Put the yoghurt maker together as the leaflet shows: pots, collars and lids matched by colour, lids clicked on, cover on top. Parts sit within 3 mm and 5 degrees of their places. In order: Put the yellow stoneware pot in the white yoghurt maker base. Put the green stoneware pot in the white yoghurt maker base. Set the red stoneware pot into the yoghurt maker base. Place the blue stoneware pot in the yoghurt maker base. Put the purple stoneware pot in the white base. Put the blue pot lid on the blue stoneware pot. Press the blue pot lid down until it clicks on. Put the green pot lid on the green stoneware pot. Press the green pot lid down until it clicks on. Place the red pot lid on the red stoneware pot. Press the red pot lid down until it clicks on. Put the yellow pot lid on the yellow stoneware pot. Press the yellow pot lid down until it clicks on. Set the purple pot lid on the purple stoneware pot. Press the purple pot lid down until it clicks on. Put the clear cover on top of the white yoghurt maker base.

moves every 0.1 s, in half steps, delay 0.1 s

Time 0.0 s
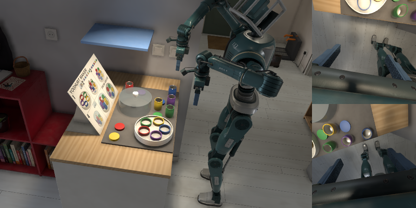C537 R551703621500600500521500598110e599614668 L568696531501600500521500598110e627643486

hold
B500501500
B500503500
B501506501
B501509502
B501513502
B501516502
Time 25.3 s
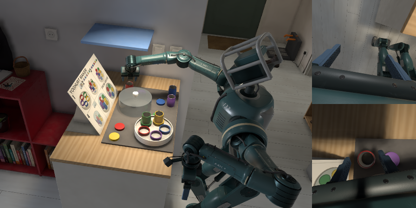C537 R476742631493587550599500514068e555683605 L548724420501600500512500599110e612670381

R502544499
R500538500
R500526500
R500514500
hold
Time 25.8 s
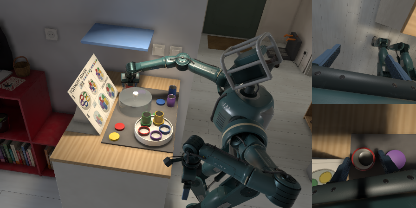C537 R477753630493587550599500514068e554688605 L548724420501600500512500599110e612670381

hold
R500500500500500500469
hold
hold
hold
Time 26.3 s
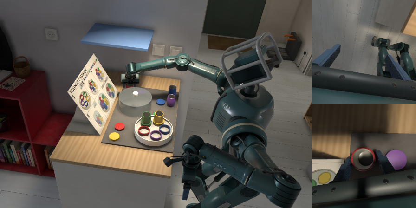C537 R477753630493587550599500514054e554688605 L548724420501600500512500599110e612670381

hold
hold
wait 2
R501462497
R502422492500498500500
R506398480
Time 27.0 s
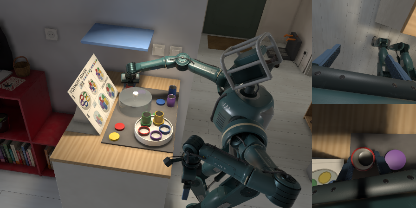C537 R477750630493587550599500514048e554686605 L548724420501600500512500599110e612670381

R510400467500496500500
R515408453500494500500
R518420436500492500500
R522434419502490499500
R525452410502490499500
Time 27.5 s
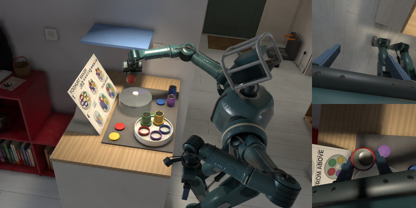C537 R480725619490587549598501520048e559671607 L548724420501600500512500599110e612670381

R525468403500490500500
R526482400499488498500
R528490396499488498500
R529494398500488500500e496476472
R528496399500488500500
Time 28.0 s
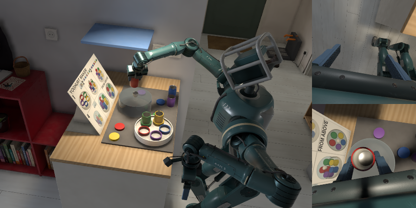C537 R487716592485586548595500530048e560663603 L548724420501600500512500599110e612670381

R527496397500488500500
R527498397499488498500
R528496396500486500500
R528496396500488500500
R528496399500488500500
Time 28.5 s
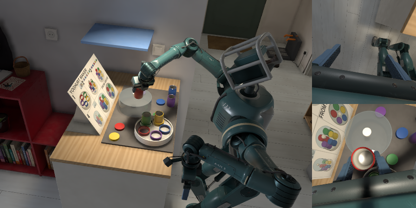C537 R494715563479586546591500542048e557658592 L548724420501600500512500599110e612670381

R527496397500488500500
R528498396500488500500
R526516404499488498500e490498437
R523540414499488498500
R514570444
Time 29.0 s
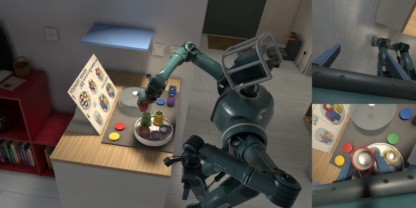C537 R502716535474586543586500552048e554657575 L548724420501600500512500599110e612670381

R505590475
R501582494498498501500
R502558499
R500530500
hold
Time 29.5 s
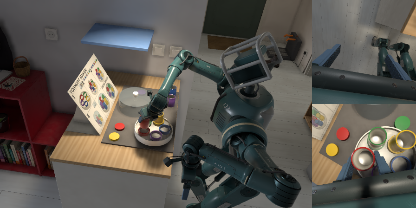C537 R504736527472587542584500555048e549666569 L548724420501600500512500599110e612670381

R500500500
hold
R500500500
R499504498
R501512497
R501520497
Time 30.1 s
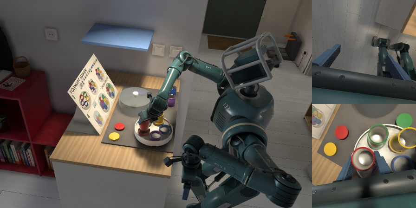C537 R504738527472587542583500555048e549667569 L548724420501600500512500599110e612670381

R499526498
R500524500500502500500
R500520500
R500516500
R500512500500500500512
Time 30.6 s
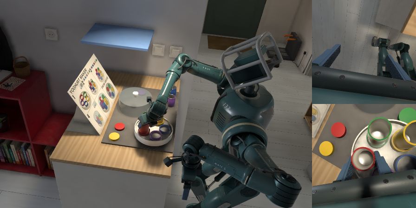C537 R504744527473587542584500554048e548670568 L548724420501600500512500599110e612670381

hold
hold
hold
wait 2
R500472500
R501440502
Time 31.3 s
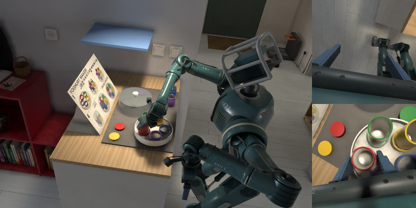C537 R504745527473587542584500554060e548671568 L548724420501600500512500599110e612670381

R505418508
R509412521498498497500
R520434549494492494500
R533468577491488494507
R538494592490486492500e536484615
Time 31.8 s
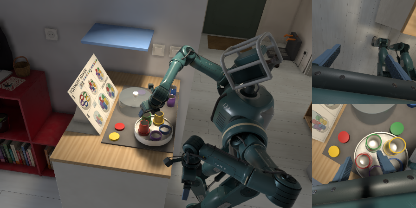C537 R506726532473588539582500557060e553661577 L548724420501600500512500599110e612670381

R540510596489486490500e541496616
R541518593489486490500e546510613
R538518592489486490500e553518608
R539516594491486489500
R542516594491486489500
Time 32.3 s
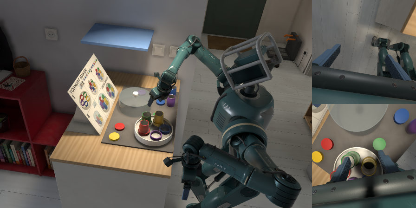C537 R518728560477594524573500569067e568662614 L548724420501600500512500599110e612670381

R542516594491486489500
R539516594491486489500
R540516596492486488500e584540572
R542516594492488488500e587540561
R542516594492486488500e587542551
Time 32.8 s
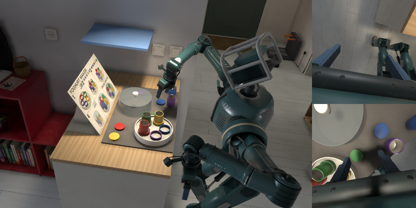C537 R529732584483598514563500577067e587671633 L548724420501600500512500599110e612670381

R541516597492486488500e586546542
R540514596492486488500e580546532
R542516594494486487500
R541516593494486487500
R540516591495486489500
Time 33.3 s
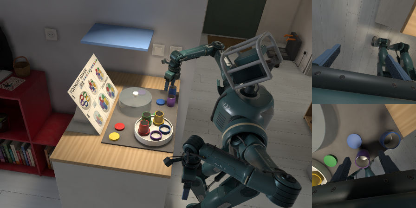C537 R542737613494600503552500586067e614686645 L548724420501600500512500599110e612670381

R531522570496490491500
R520528546498494494500
R508518523501496497500
R502506506
hold
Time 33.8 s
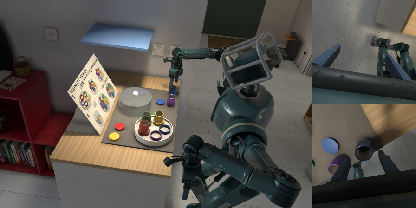C537 R548742627500600500545500589067e621691646 L548724420501600500512500599110e612670381

hold
hold
hold
R499514498
R499532498
R499540498499500498500
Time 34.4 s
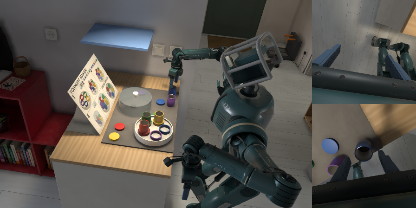C537 R548743626500600500545500589067e621691646 L548724420501600500512500599110e612670381

R500540500
R500534500
R500526500
R500514500
hold
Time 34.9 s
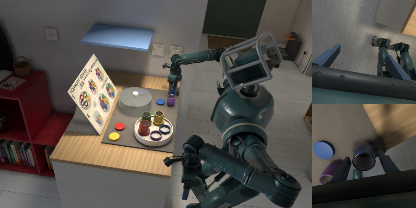C537 R548753626501600500545500589067e620692646 L548724420501600500512500599110e612670381

hold
R500498500501500502470
hold
R498500501500500500500
hold
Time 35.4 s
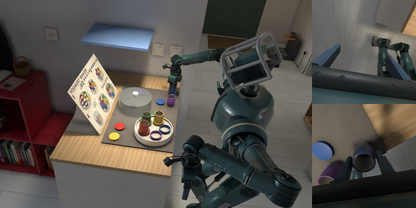C537 R548753626500600500545500589052e620692646 L548724420501600500512500599110e612670381

R500500500
hold
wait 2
R500464496
R499428491
R498410478
